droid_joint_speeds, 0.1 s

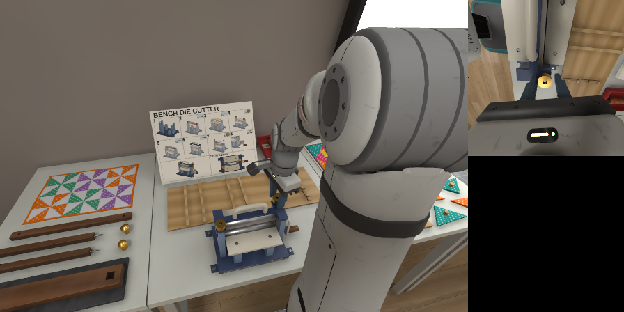R joints 14 5 129 0 45 66, 417 -88 969, 1 0 -100, 98 19 1, 35. Torso joints 458. Base. Camera 7 132 1500, 76 -16 -63, -21 -98 0

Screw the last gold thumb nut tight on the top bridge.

[0.05, -0.01, 0.01, 0.10, -0.01, -2.43, 0.68, 0.000, 0.000, 0.000, 0.00]
